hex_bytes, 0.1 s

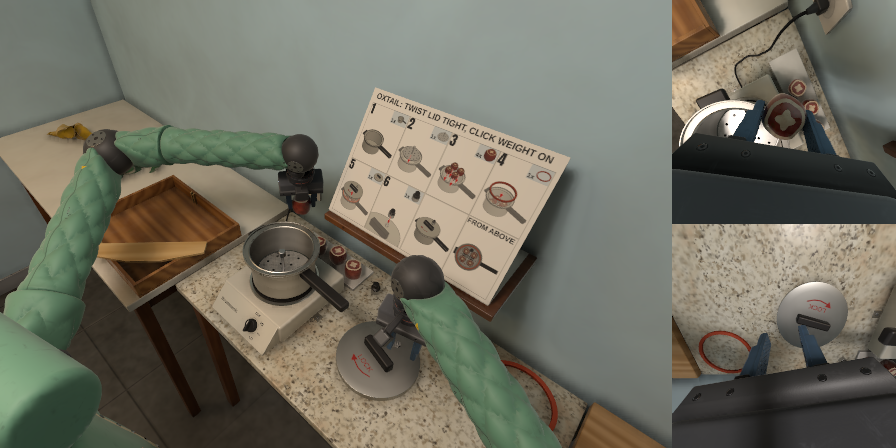R 145 719 437, 0 100 0, -87 0 50, 40. L -86 681 858, -4 95 32, 99 -1 14, 53. Camera 1716, 1 66 75, 100 -1 0

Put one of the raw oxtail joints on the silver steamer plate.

800801800800800800A2F7807817E67E47EB85E922
